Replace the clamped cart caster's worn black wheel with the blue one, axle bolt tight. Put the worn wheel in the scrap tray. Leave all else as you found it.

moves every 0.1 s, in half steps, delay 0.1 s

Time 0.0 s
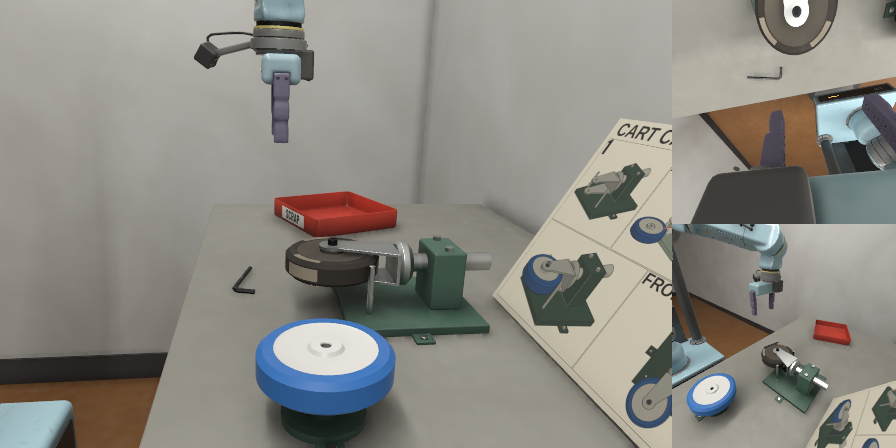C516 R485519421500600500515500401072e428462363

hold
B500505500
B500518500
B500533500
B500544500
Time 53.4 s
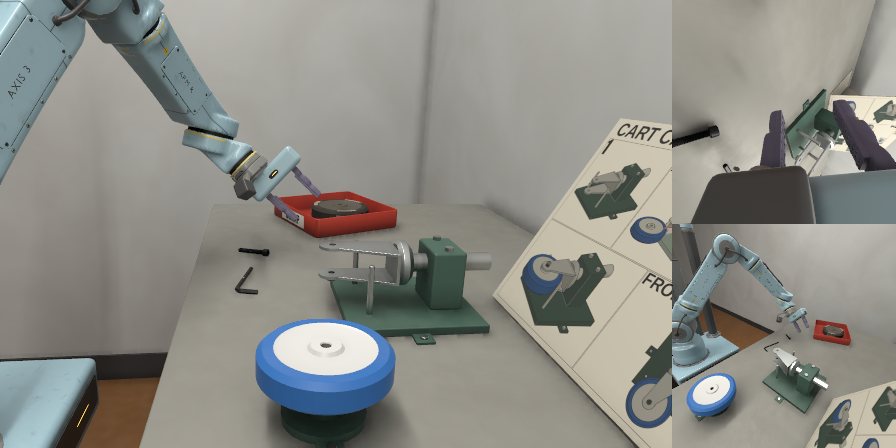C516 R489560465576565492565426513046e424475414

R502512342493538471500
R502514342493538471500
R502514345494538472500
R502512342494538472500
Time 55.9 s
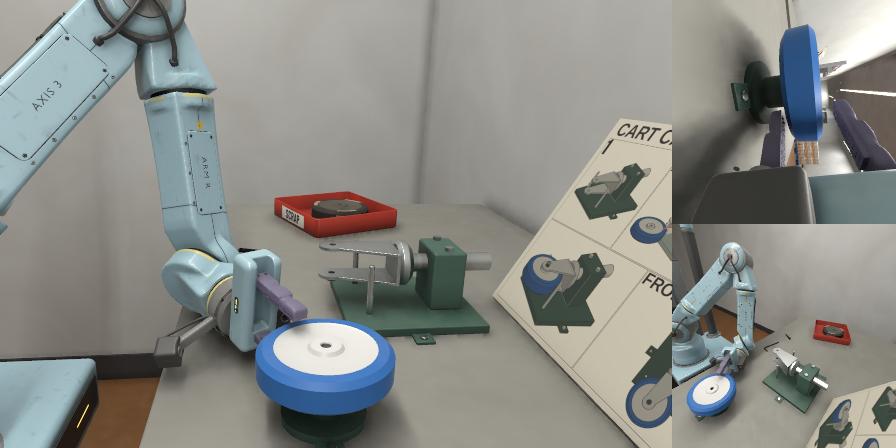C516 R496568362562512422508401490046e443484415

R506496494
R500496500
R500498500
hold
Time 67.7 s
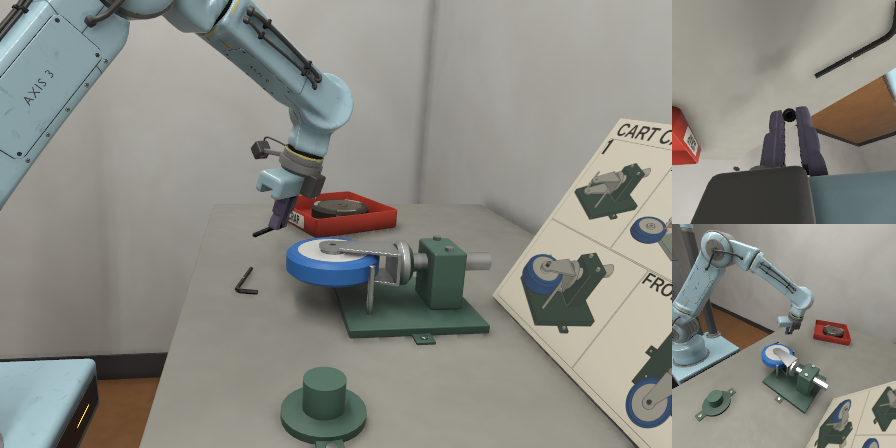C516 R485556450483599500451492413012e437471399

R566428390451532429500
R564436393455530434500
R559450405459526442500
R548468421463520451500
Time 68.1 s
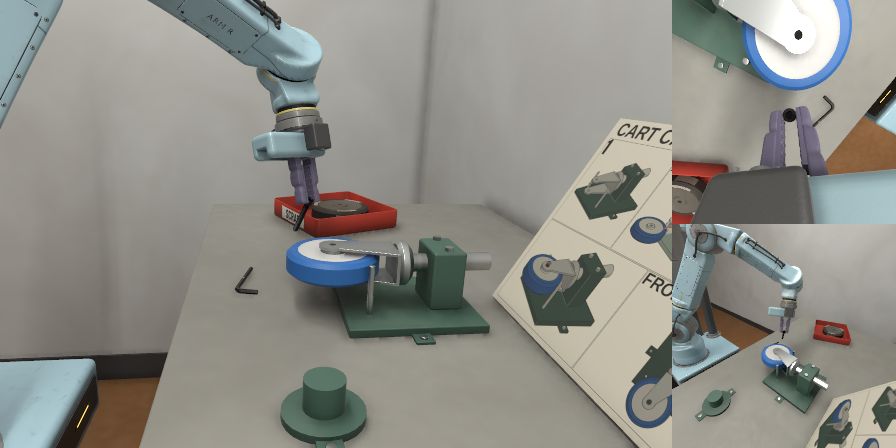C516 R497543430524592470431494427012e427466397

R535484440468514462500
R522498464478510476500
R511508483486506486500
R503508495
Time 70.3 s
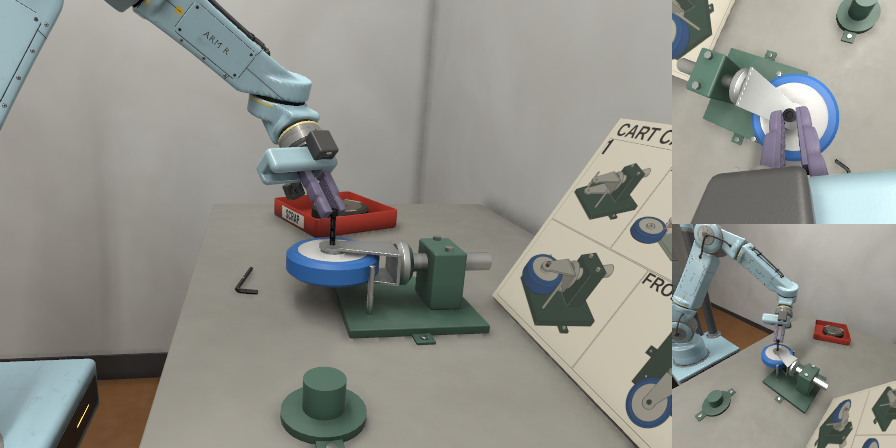C516 R505544416544571444422499437012e424469403

R500514500
R500524500
R500532500
R500532500
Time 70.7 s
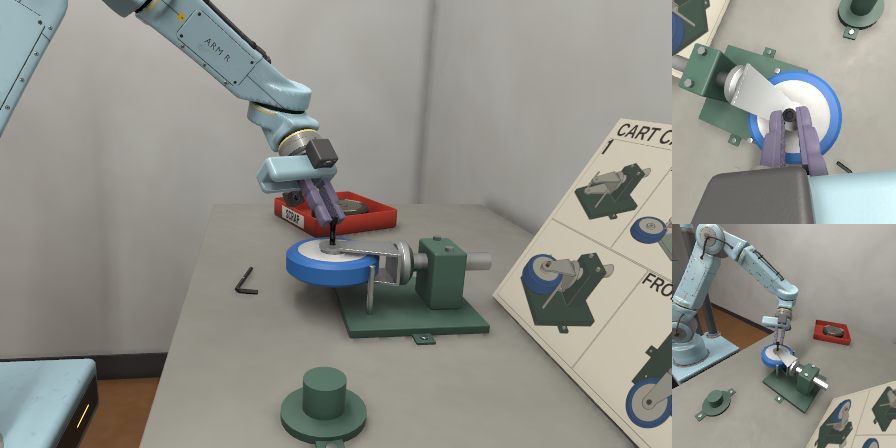C516 R505548416544571444422499437012e425469404

R498528499
R498518499
R500508500
hold
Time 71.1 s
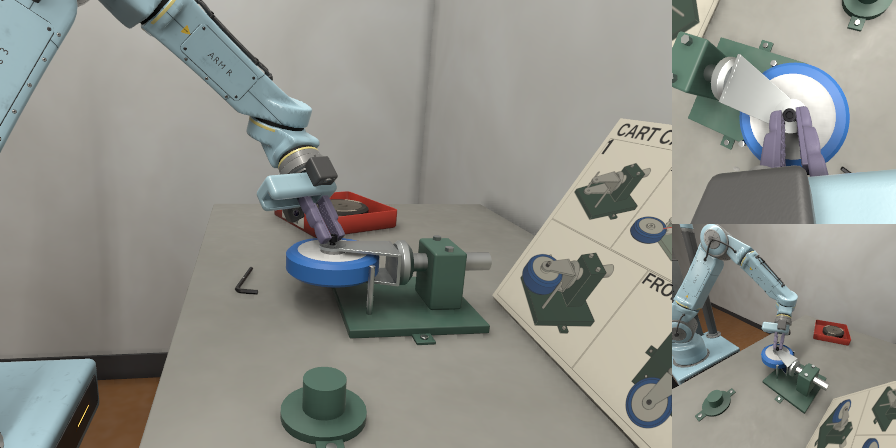C516 R505553416544571444422499437012e427471407

hold
R499502502502500501510
R499502502502500501508
R500502500
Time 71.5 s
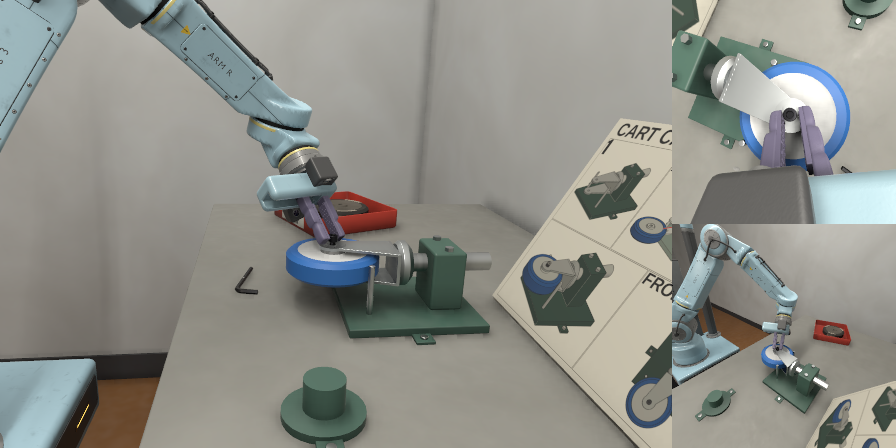C516 R505553416544571445422499437019e427471407

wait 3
R502500501
R502498504
R500486507
R492470512502502501500
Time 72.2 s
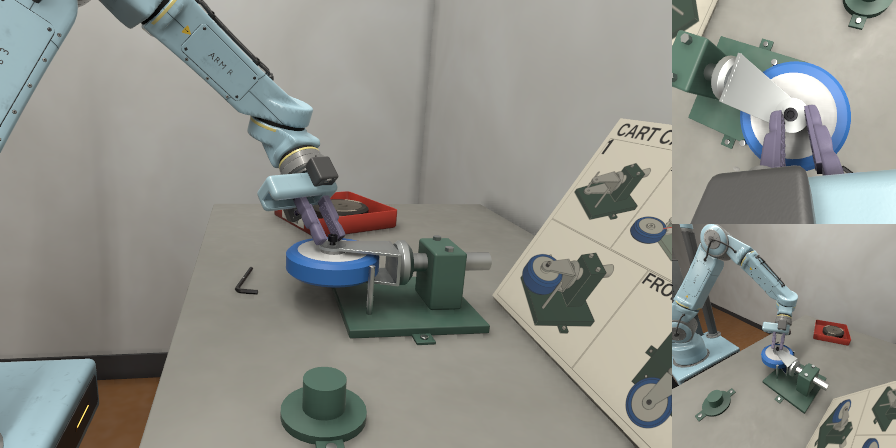C516 R505552416543571445422499437020e427471407

R488466507513510506497
R490476493530522513500
R494486477549534520500
R493498464562542527500
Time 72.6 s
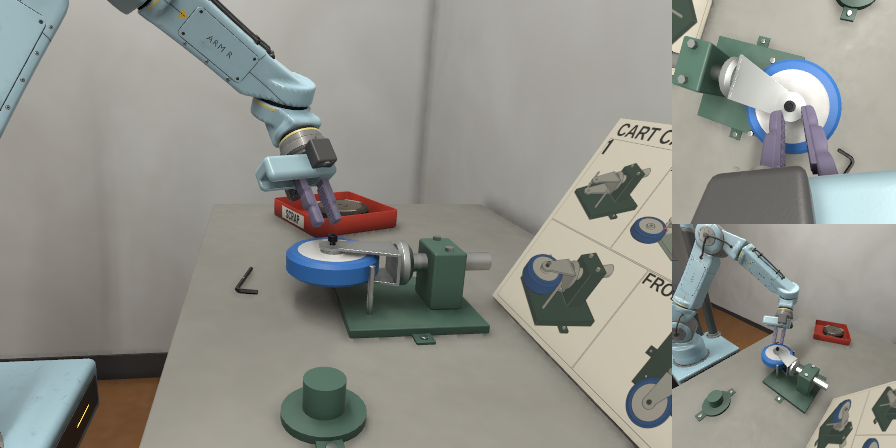C516 R503547417536579450417502444017e426468402

R496506456566544527500
R497508455562544527500
R499506461552536523500
R501502474536522514500
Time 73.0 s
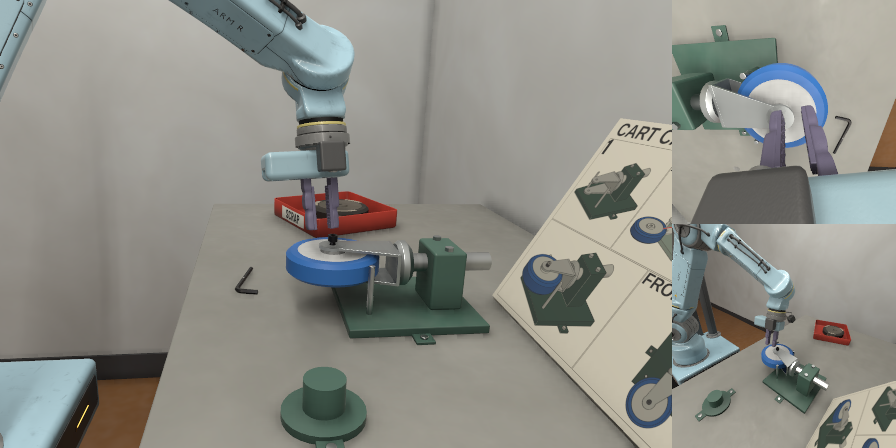C516 R502547408508598484404503474017e431464386

R500500486517512507500
hold
R500502500502500501500
hold
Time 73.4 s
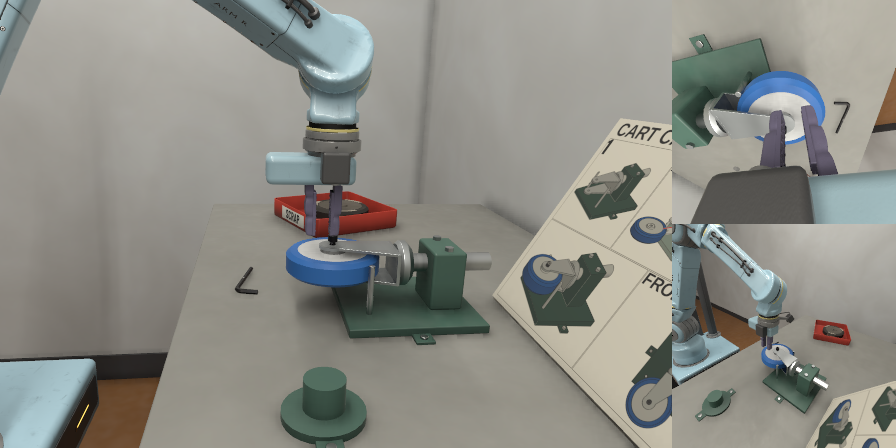C516 R502548405500600500401500485017e432463381

hold
R493500507500502500509
R482502519500504500500
R467504543500508500500
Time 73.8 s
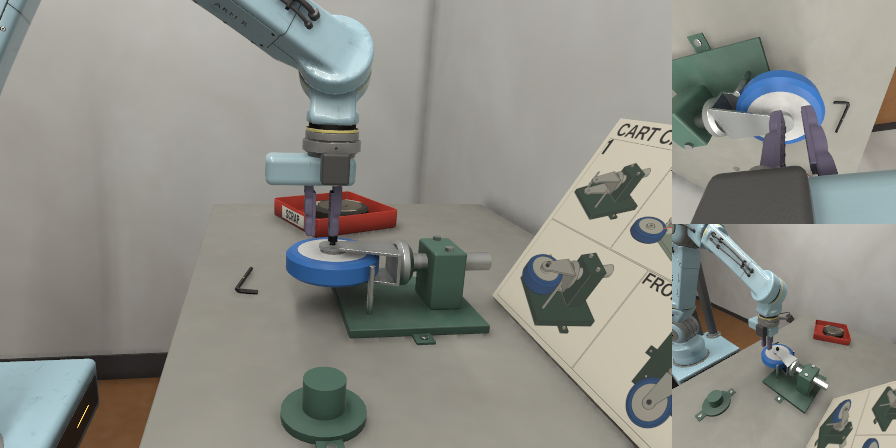C516 R502548405500600500401500486018e432463381

R450506565500512500500
R437514580500514500500
R432526584500516500500
R429544585500518500500
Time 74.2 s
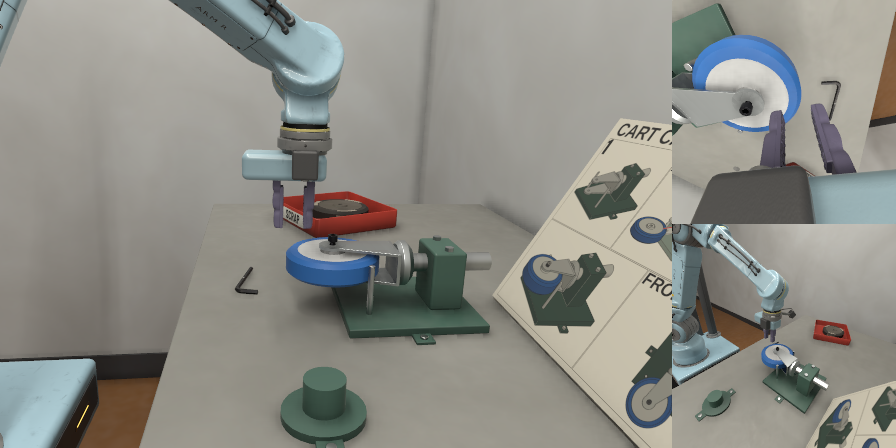C516 R492549418500600500400500493026e428462384

R428558579500518500500
R438568564500516500500
R450572551500514500500
R471556529500510500500
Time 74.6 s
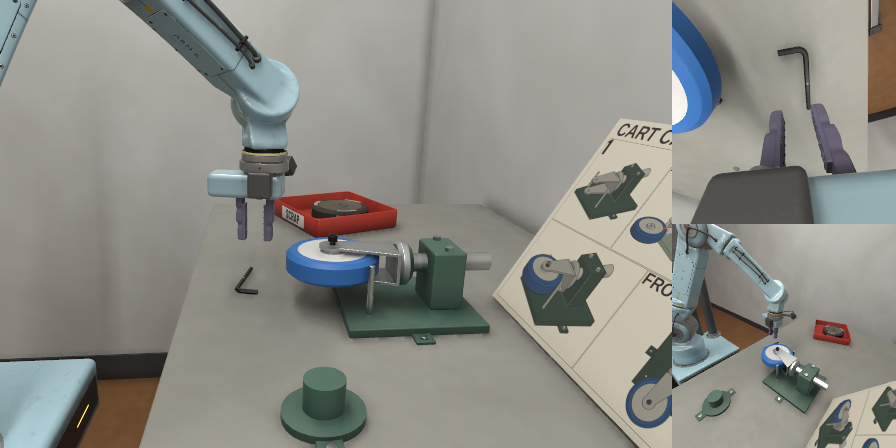C516 R477561435500600500400500506026e425464393

R486538514
R496518502
hold
R500500500
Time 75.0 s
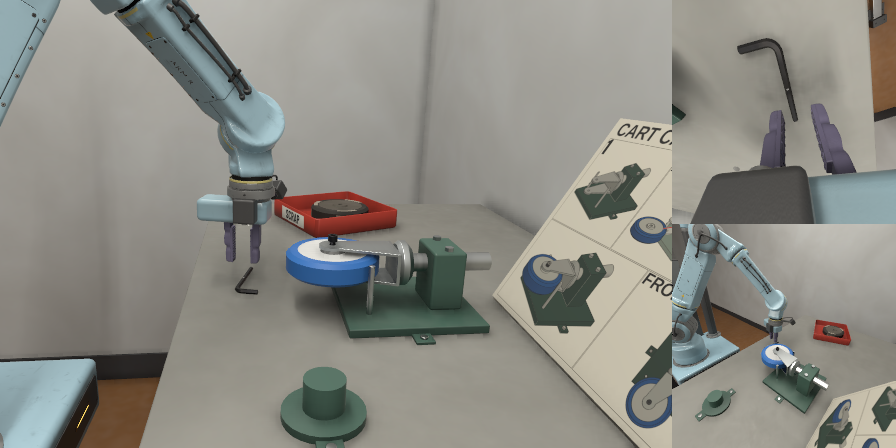C516 R473570439500600500401500511026e426467399

hold
R500500500500502500500
hold
R500504500500500500491
R500512500
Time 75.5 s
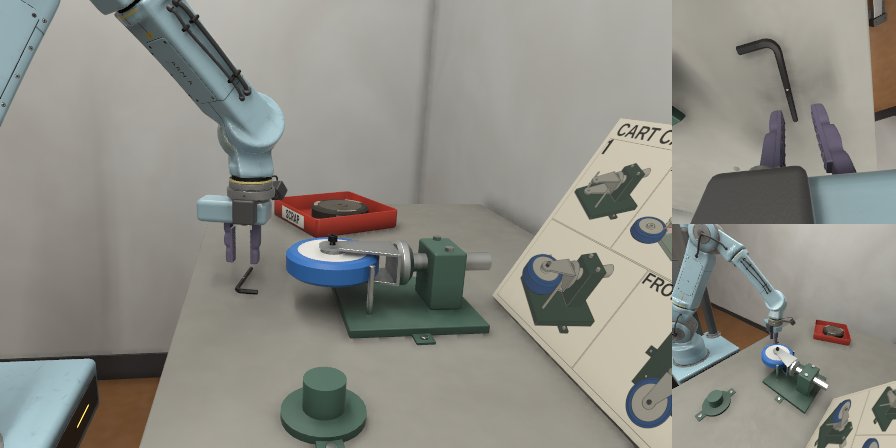C516 R473570439500600500401500512026e426467399

R497522501500498500500
R496528502
R497526501
R497518501
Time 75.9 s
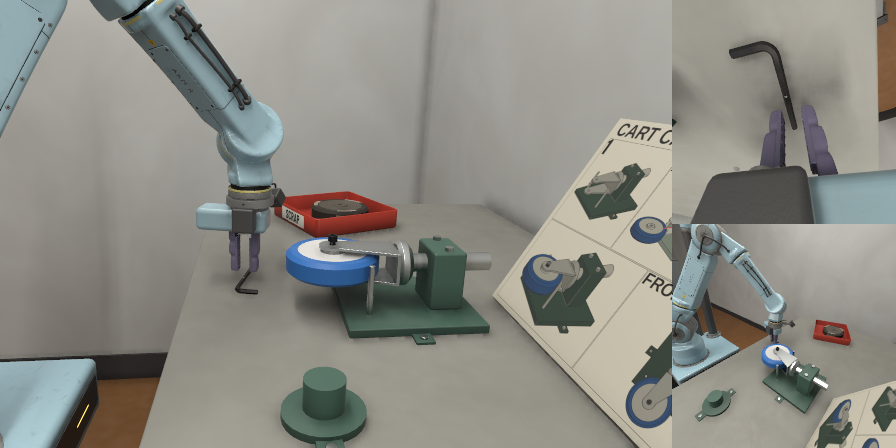C516 R472575439500600500401500511017e427469402

R497508501
hold
R498502499500500500492
R498502499500500500492
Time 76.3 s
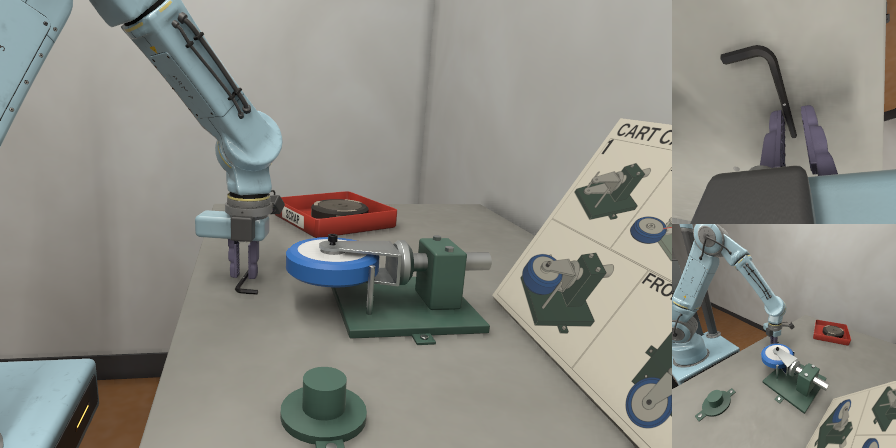C516 R472576439500600500401500511017e427469402

R500502500499500502484
hold
R502502501500500500500
hold
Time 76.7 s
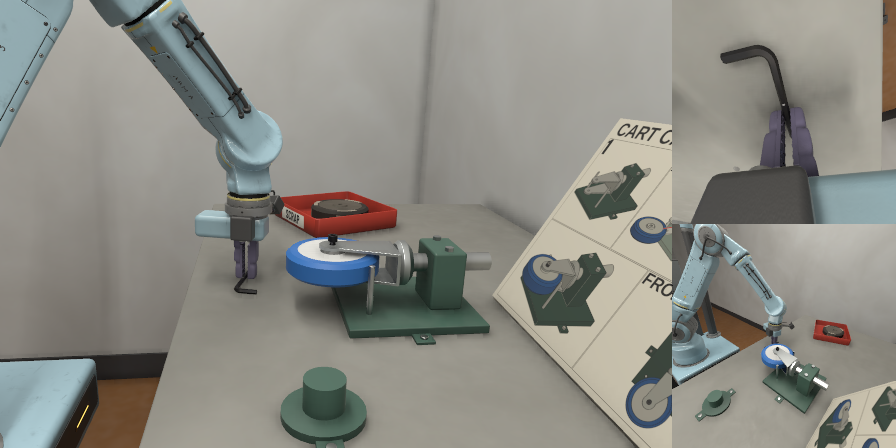C516 R472576439500600500401500511006e428469402

hold
hold
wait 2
R500492500
R501480498500498500500
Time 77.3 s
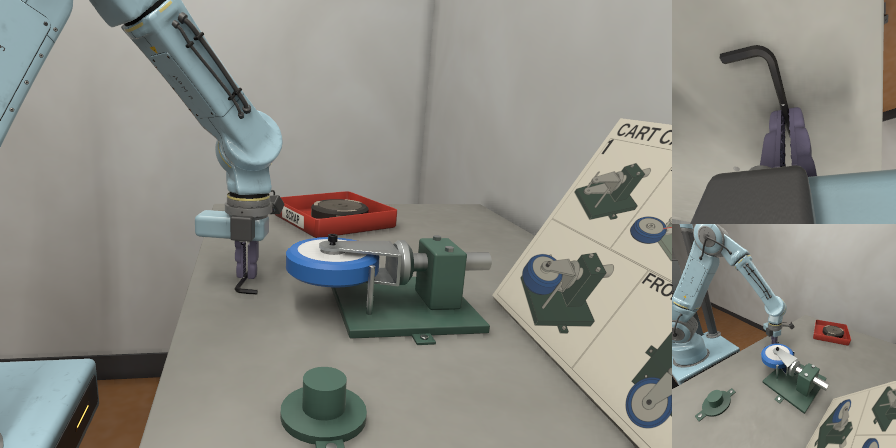C516 R472576439500600500401500511006e427469402

R499466497497492505500
R501460496491484511500
R502456489482474517500
R504452483476464522500
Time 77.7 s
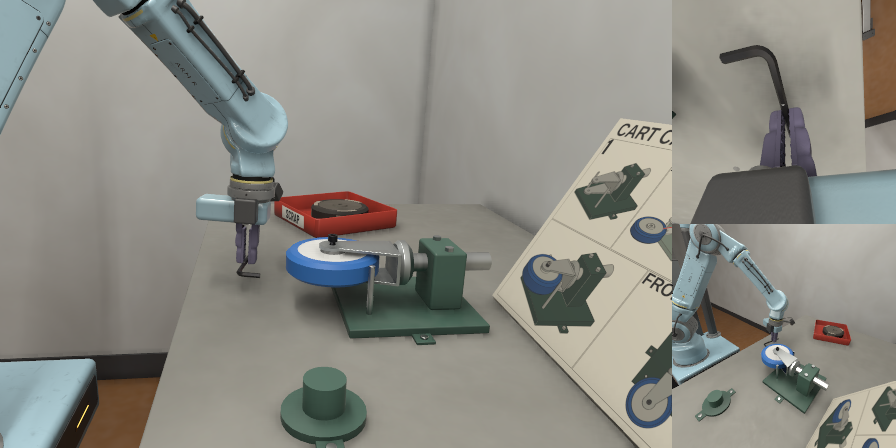C516 R472569438495600495400495502006e427467399

R506450477468454529500
R510448471463448533500
R513446466460444536500
R516448462457444536500
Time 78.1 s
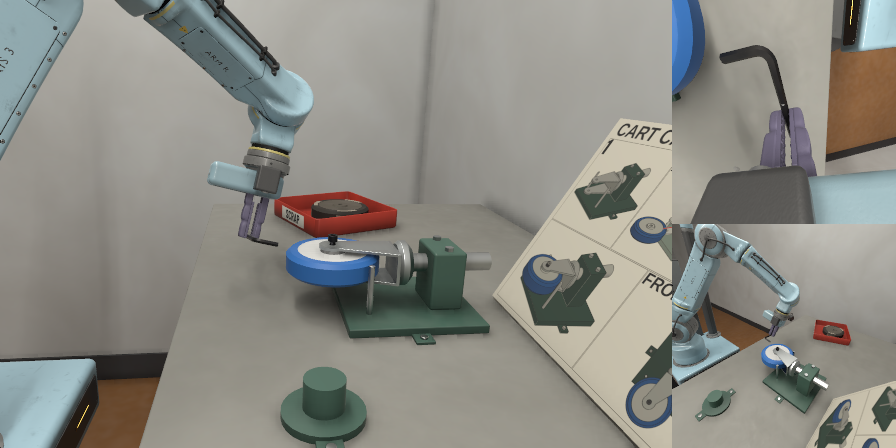C516 R474558433480593468408471472006e431470401

R518448462454442537500
R523450462454442537500
R523452462453442538500
R525456462452442540500
